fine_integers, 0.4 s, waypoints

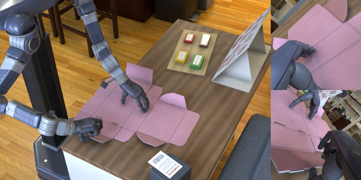R 451 -307 40, 27 23 -94, 49 81 34, 30, tips 15 16 107, 16 77 108, 6 44 75, -10 40 66, -21 39 59. L 504 -56 15, 4 0 -100, -100 2 -4, 96, tips 14 12 122, 21 -105 125, 4 -107 126, -13 -107 122, -28 -102 104. Base. Camera 1186 -1169 1320, -38 63 -68, 88 48 -4
45106,-30678,4015,8122,27950,4397,2983,1475,1574,10692,1622,7727,10753,640,4387,7458,-980,3989,6555,-2128,3903,5929,50419,-5638,1504,-21818,22280,-448,9600,1448,1237,12226,2116,-10480,12454,400,-10695,12565,-1282,-10718,12175,-2753,-10184,10359,0,0,0

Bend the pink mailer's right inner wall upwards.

45226,-26057,5888,8174,28373,2177,2910,1592,1616,10664,1546,7689,10756,641,4388,7469,-984,3995,6605,-2121,3907,5934,50359,-5517,29,-21835,22466,-219,9600,1862,854,12322,2145,-10598,12397,598,-11036,12602,-1296,-10695,12169,-2828,-10412,10257,12,-3,-6
